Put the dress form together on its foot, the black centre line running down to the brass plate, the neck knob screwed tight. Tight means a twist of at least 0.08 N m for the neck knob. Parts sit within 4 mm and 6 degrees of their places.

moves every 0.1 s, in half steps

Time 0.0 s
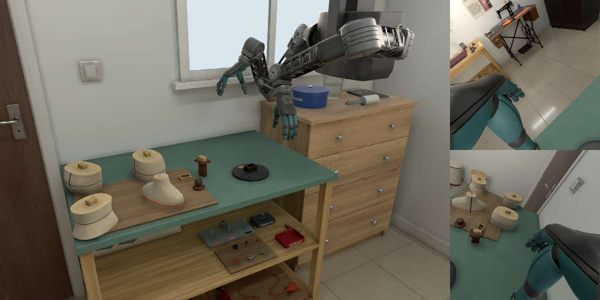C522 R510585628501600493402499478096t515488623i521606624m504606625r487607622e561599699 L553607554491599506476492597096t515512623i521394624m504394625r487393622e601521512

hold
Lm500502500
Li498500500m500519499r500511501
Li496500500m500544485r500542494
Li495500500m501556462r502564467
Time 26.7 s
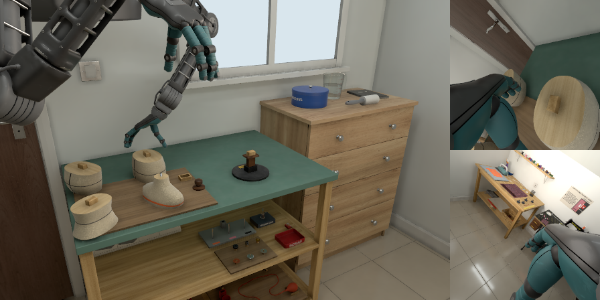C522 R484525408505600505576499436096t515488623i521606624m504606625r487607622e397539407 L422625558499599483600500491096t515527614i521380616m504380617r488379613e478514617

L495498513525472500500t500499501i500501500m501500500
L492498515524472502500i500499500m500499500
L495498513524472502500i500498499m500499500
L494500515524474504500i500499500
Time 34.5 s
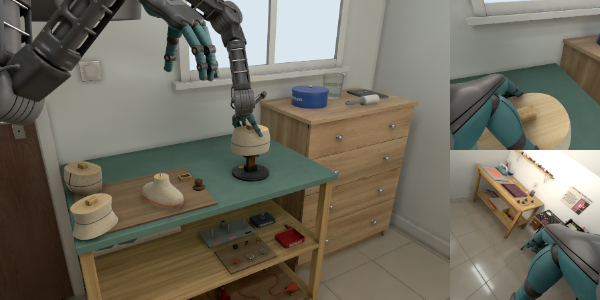C522 R484525408505600505576499436096t515488623i521606624m504606625r487607622e397538407 L527616578542588524552499414096t515516621i522393623m504393625r487394622e502507599

L502500500
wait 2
Lt497472503i496526505m503516501r502509502
hold
L500500500500502498500
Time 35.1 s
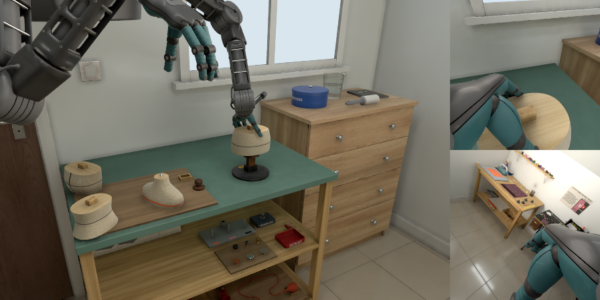C522 R484525408505600505576499436096t515488623i521606624m504606625r487607622e397538407 L527616578542587524551499414096t515516621i522393623m504393625r487394622e502507598

L502504499501502494500
L500508498499502494500
L500508498
L500506502
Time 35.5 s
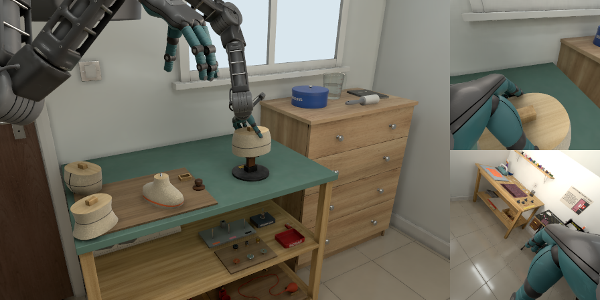C522 R484525408505600505576499436096t515488623i521606624m504606625r487607622e397538407 L527617578545586523550497413096t515516621i521393623m504393625r487394622e501508598

L500506500
L500508500
L500510500
L500510500
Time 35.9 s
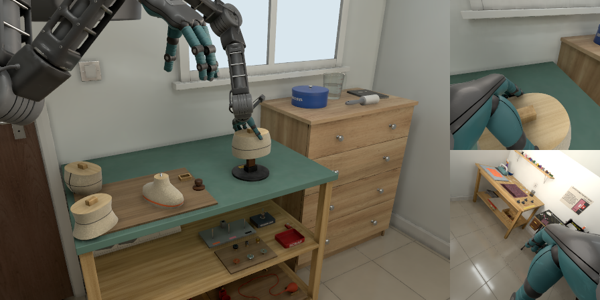C522 R484525408505600505576499436096t515488623i521606624m504606625r487607622e397538407 L527619578545586523550497413096t515516621i521393623m504393625r487394622e501510597

L500510500
L500510500
L500510500
L502506500
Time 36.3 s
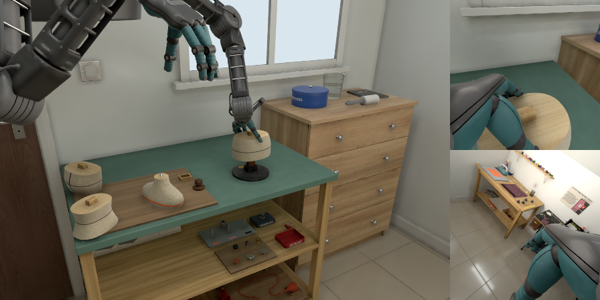C522 R484525408505600505576499436096t515488623i521606624m504606625r487607622e397538407 L527622578545586523550497413096t515516621i521393623m504393625r487394622e501511595

L500504498
hold
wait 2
Lt499486503i498513504m501508501r501505501
L500502498t499500500i500499500m500500501r500500501
